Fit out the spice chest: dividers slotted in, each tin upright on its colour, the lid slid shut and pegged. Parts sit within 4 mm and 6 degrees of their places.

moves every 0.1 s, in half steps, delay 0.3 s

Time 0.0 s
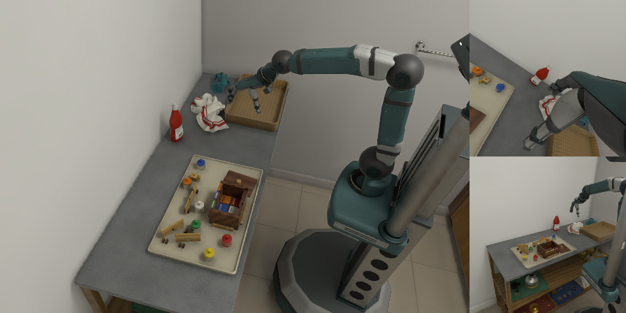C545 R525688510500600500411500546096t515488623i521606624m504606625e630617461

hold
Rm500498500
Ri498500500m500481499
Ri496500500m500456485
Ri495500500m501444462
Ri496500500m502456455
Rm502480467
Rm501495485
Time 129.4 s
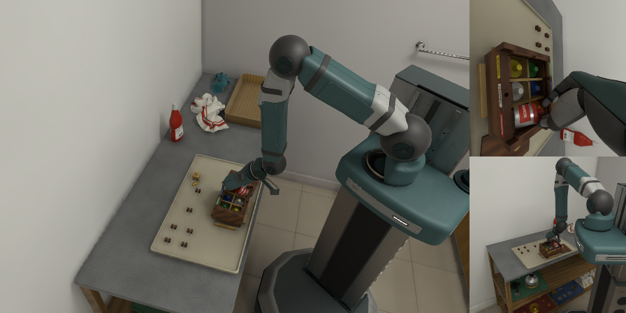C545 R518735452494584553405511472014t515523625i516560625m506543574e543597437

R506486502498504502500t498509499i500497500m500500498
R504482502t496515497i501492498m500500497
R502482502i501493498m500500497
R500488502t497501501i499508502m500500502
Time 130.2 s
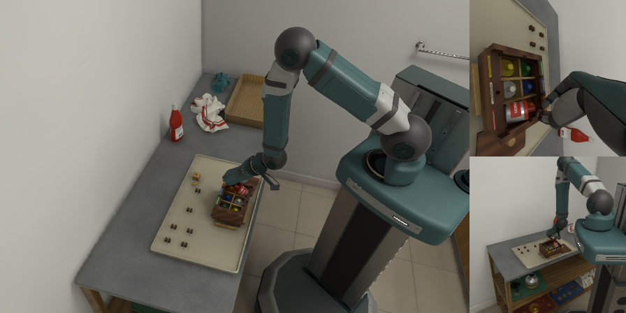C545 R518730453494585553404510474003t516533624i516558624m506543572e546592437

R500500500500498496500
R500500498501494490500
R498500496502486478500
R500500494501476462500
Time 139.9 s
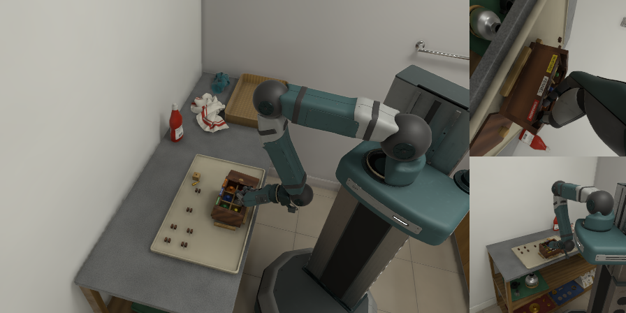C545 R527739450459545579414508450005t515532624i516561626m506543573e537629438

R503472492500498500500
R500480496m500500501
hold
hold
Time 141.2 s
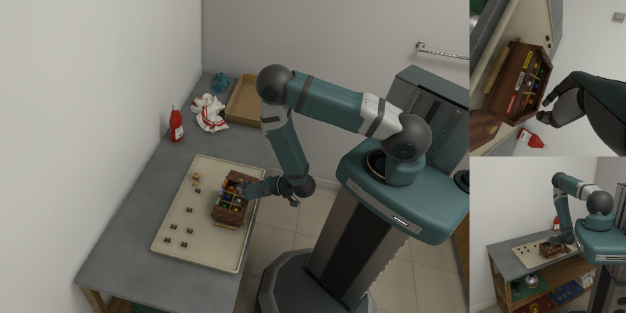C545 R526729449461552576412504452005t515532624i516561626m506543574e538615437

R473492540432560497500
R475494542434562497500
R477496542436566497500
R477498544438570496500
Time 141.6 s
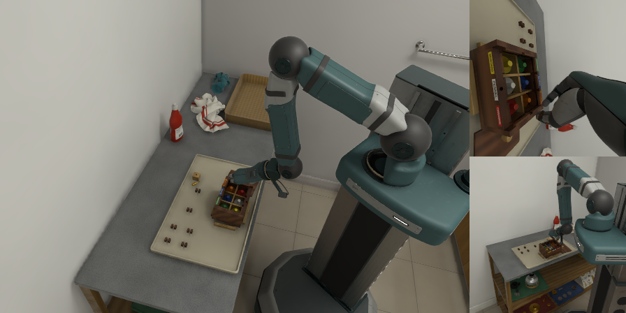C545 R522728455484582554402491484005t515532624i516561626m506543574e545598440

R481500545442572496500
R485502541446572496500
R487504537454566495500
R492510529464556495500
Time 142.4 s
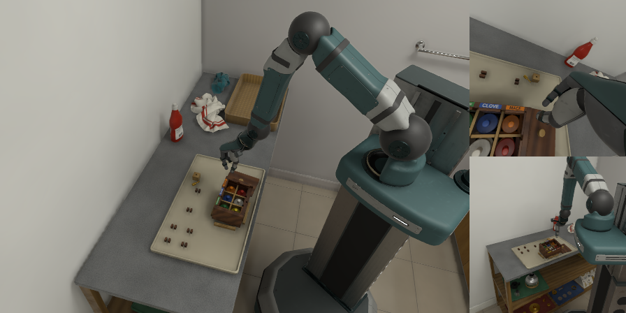C545 R514729468504598478432518571005t515532624i516561626m506543574e555588448

R502528500
hold
R502500500500500500500
hold
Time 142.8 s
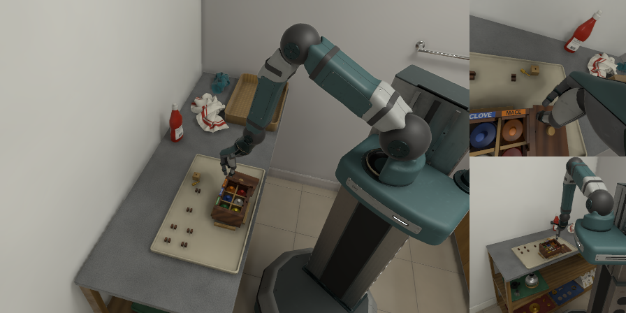C545 R514739469502596471441524577005t515532624i516561626m506543574e551597451

R500500500
R498500498
R498500496
R499500492500498500500
R499500492
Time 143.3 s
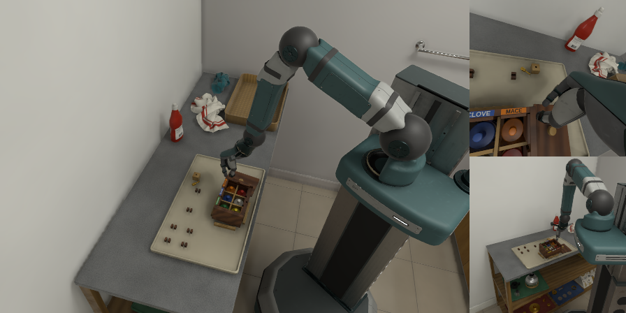C545 R514741469502596472441524577005t515532624i516561626m506543574e551599452

R499500492500498500500
hold
R500500494
R500500494500498500500
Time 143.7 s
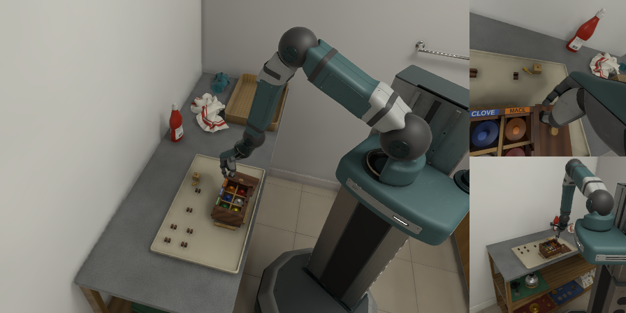C545 R513741468502596472440524576005t515532624i516561626m506543574e551599451

R501500492
R501500492
R501500492500498500500
R499502492t502497501
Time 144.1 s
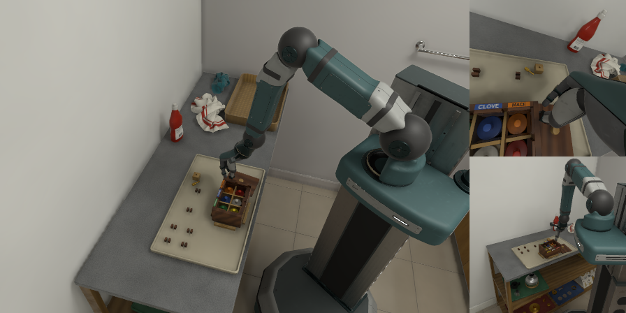C545 R513741467502596472439524576004t515533624i516561626m506543574e550598451

R501502492t502495501
R500502494t503495501
Rt503494502
R502500498t503494502
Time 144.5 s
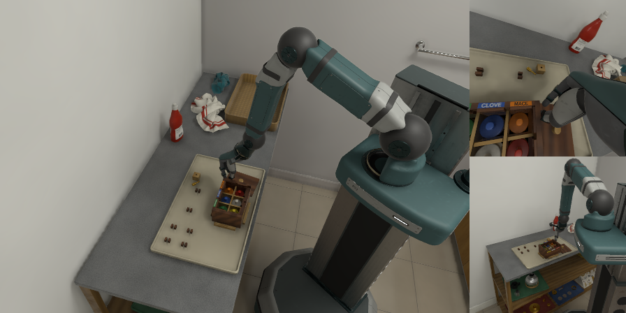C545 R513741465503596472438524575002t513535624i516561626m506543574e550598450

R502500498t503493502
hold
Rt503493501
hold
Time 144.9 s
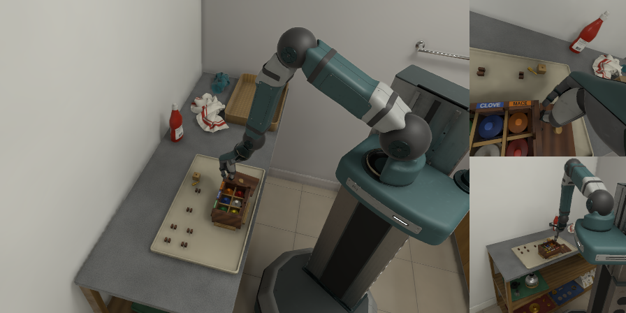C545 R513741465503596472438524575003t514534624i516561626m506543574e550598450

R500500498t505493501
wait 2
R502502500
R502504502t506493502
R502504502
R502506502t506493501
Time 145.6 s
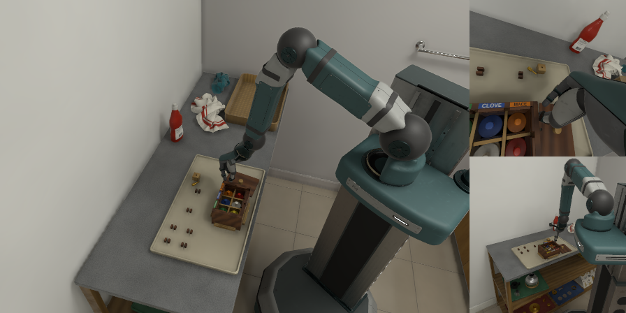C545 R513741465503596472438524575004t513533624i516561626m506543574e550598450

R504506502500502500500
R504506504
R504506504t505495501
R504504504500502500500t504496501
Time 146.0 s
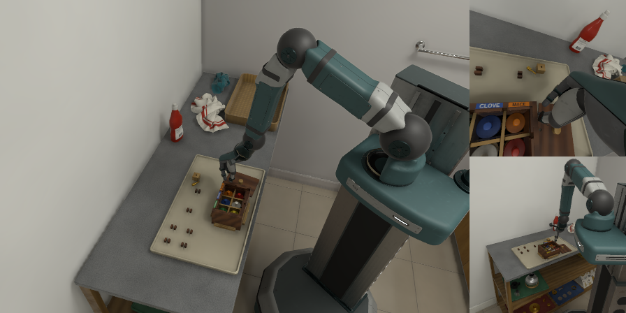C545 R513742466503596472438524575006t515531625i516561626m506543574e550599450

R507502511500504500500t503497501
R509500515500504500500t502498501
R509498517500504500500t499501500
R505496512t496504499
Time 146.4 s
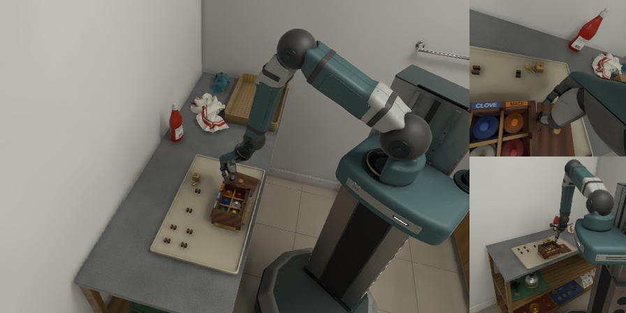C545 R514742466503596472439524576008t518529625i516561626m506543574e550600451

R503498508500502500500t496505499
hold
hold
hold
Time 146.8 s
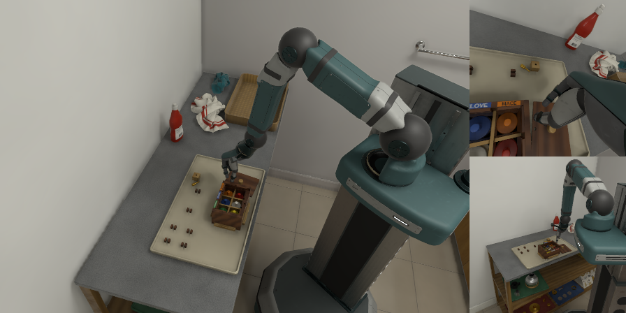C545 R515742469502596472441524577008t517529625i516561626m506543574e551600452

R504500500502506506500t499493500i499508500
R510502501503514512500t500492500
R518504503502526524500t500493500
R525506508504536534500
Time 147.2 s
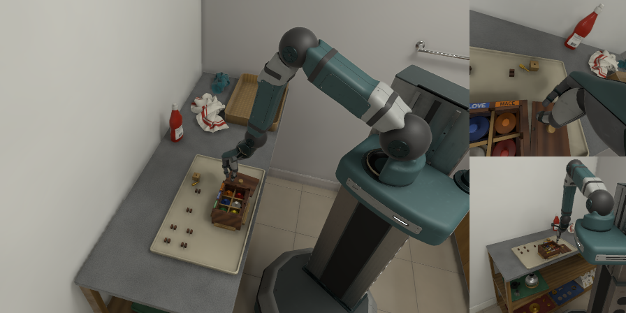C545 R515742469501596472441524577005t515532624i516561626m506543574e551600453

R533510508503546546500
R541514509502552556500
R543516509499552564500
R541516509499548566500
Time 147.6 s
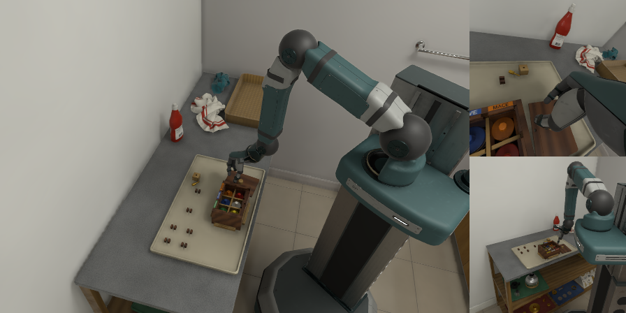C545 R519743471477594476455512589017t515525624i515569626m506544574e552602455

R536516507498540560500
R530514506498530552500
R522512506499520538500
R514508505498512524500
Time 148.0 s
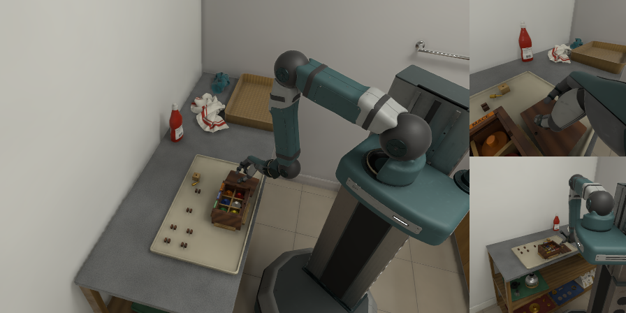C545 R525745473433573491487500599017t515524624i515569626m506544574e552620462

R508504503499506512500
hold
R500500500
hold
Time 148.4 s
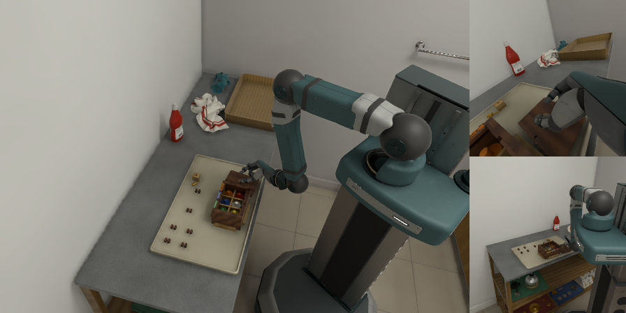C545 R528746474416555500500500600017t515524624i515569626m506544574e553635464

hold
R500508500
R498518500
R498524498
R500524498
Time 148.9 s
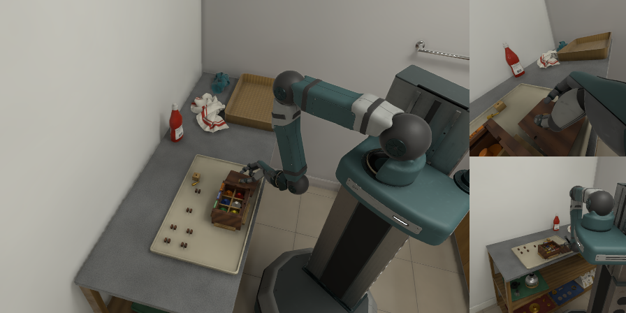C545 R529746474416554501501500600017t515524624i515569626m506544574e553637464

R500520500
R500514500
R500508500
hold
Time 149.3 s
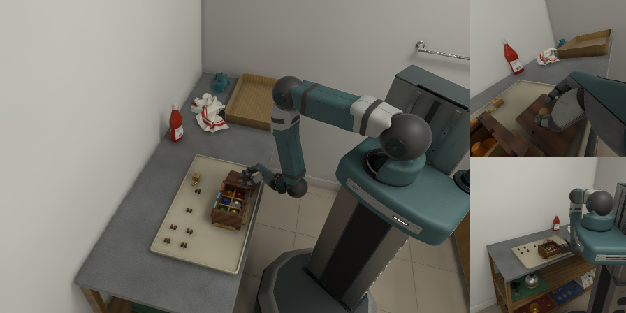C545 R528751474416554501500500600017t515524624i515569626m506544574e554641464

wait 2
Rt500506500i500494500
hold
Rt500506500i500494500
Rt500505500i501494500
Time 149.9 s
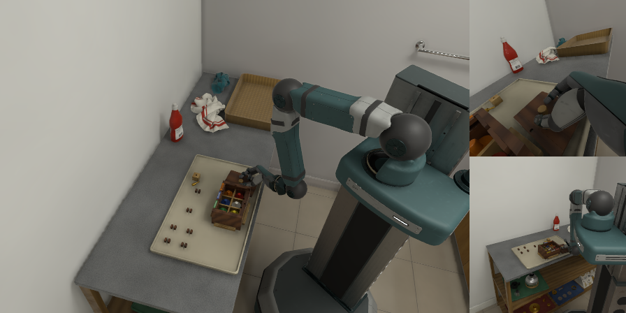C545 R528753474416554501501500600017t515524624i515569626m506544574e554643464

Rt500504500i501494500
Rt500505500i501494500
Rt500504498i500495498
Rt501511496i502489495m500500498
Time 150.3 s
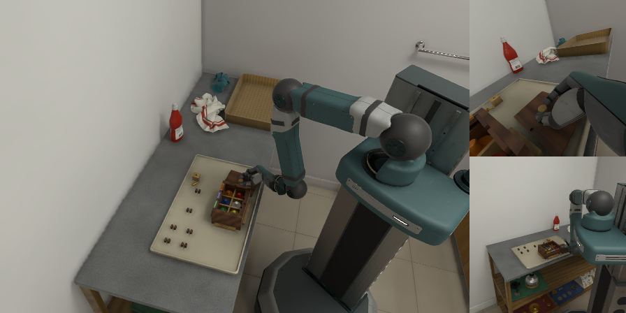C545 R528753474416554501501500600008t515530625i515563626m506543574e554643464

Rt502518494i503483493m500500497
Rt502519494i503483494
Ri502483494m500500497
Rm500500497
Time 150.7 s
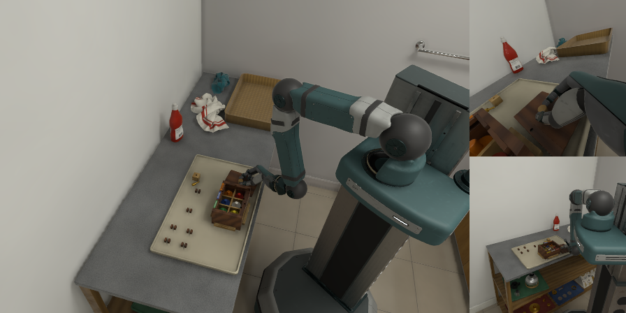C545 R528753474416554500501500600006t515531624i516560625m506544574e554643464

Rt502517494m500500497
Rm500500497
hold
Rm500500497
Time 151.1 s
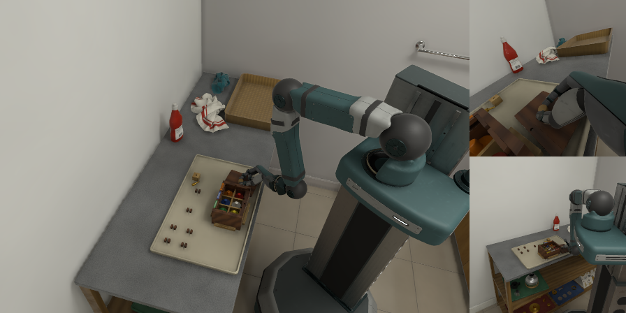C545 R528753474416554500501500600004t515532624i516560625m506544569e554643464

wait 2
R500492500m500500497
R500478500
R500462500
R500448500
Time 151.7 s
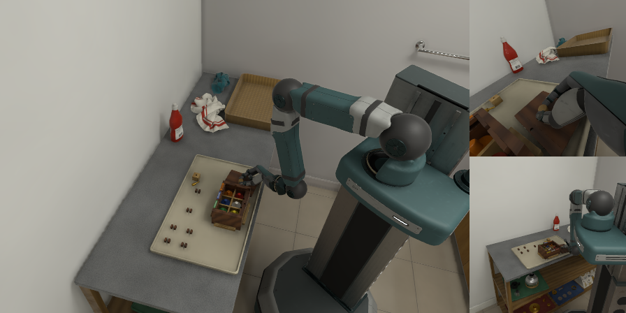C545 R528753474416554501501500600004t515532624i516560625m506544566e554643464

R500432496
R497420492500498500500
R492426477500494500500
R483446459500488500500
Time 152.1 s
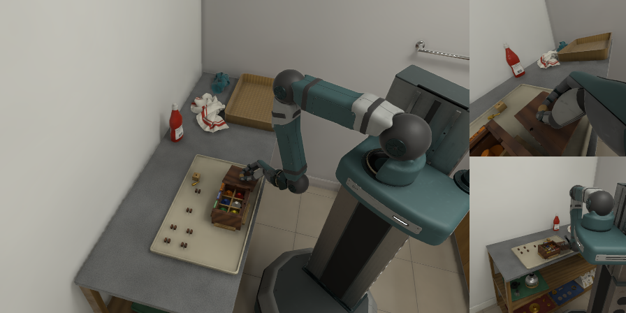C545 R528744474416554501501500600004t515532624i516560625m507544563e553636464

R473470432500482500500
R464488409500474500500
R458498393500470500500
R456502387500468500500
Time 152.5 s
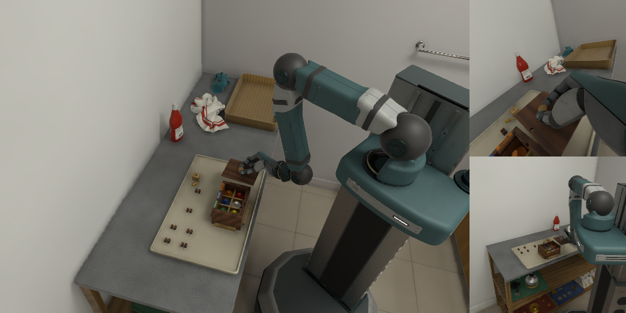C545 R526730468417555496495500600004t515532624i516560625m507544563e551621461

R460500395500470500500
R466498411500474500500
R475502434500480502500
R483508459500488502500
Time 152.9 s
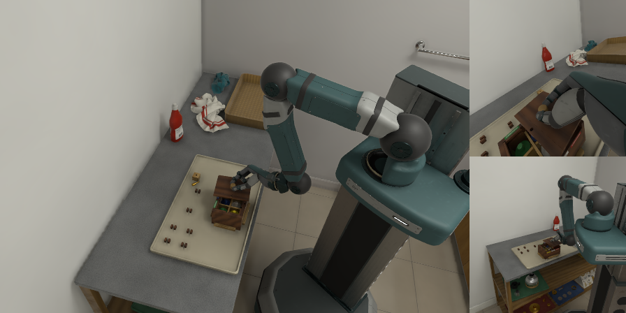C545 R518730446420555478473500596004t515532624i516560625m507544563e542621447

R491512479498494500500
R497512492
R500512498
R500512500
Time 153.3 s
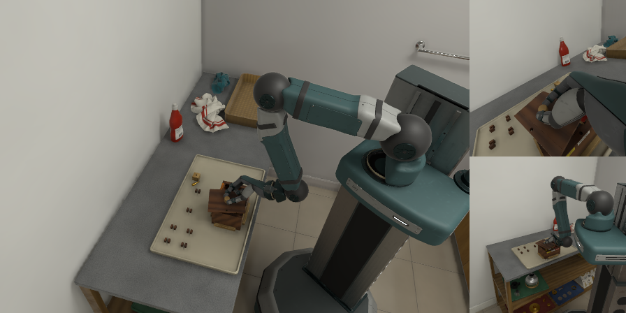C545 R514731434423555468462500592004t515532624i516560625m507544563e536622436

R500510500
hold
hold
hold
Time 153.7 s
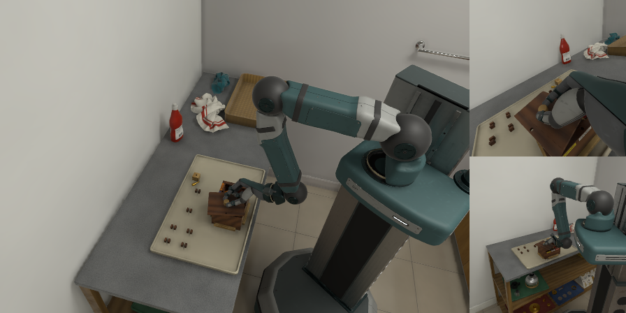C545 R514733433423555468462500592004t515532624i516560625m507544563e536625435

R500498500505496492500t501514496i502486495m500501499
R498496500507494484500t501511497i502488496
R496496500510490477500t501510497i502490497
R496494500512486473500t501509497i501491497
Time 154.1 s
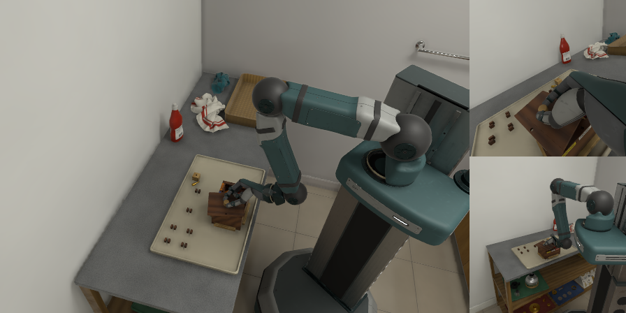C545 R514734433423555468461500592004t515532624i516560625m507544563e536625435

R494494500516482467500t501508498i501492498
R494494500521478465500i501493498
R492494499523470462500t501507498
R492494497527464462500m500500501
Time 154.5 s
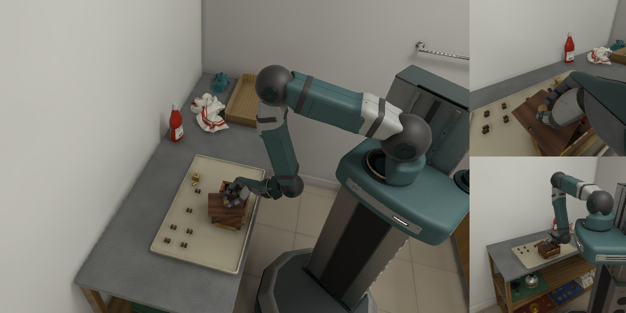C545 R513733433437570467454500589006t515532624i516560625m507545562e537616435

R490494497531456462500t500507498i501494498
R490496497535448462500
R490496495541440467500
R492496493544432471500t500506498
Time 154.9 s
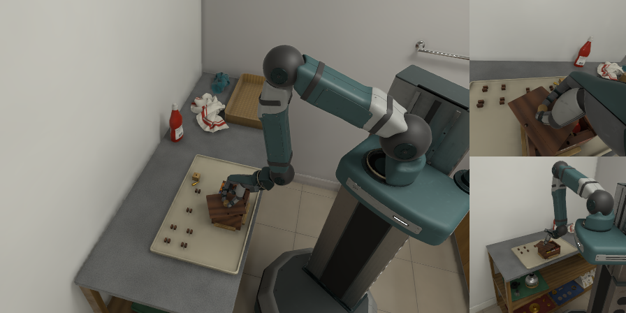C545 R513733433465589471435499576006t516531624i516560625m507545563e540602433

R493498489548428477500m500500501
R497498488549426484500
R499500490549428490500
R501502490548434496500
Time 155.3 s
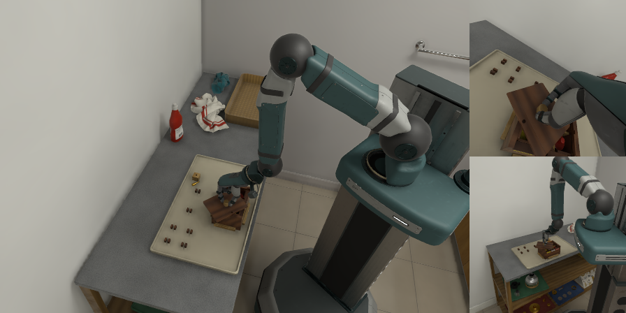C545 R512733433496600492408499540006t516531624i516560625m507545563e543593430

R503502490544440501500
R505502490542448505500
R505502492537458509500
R504504494531466510500
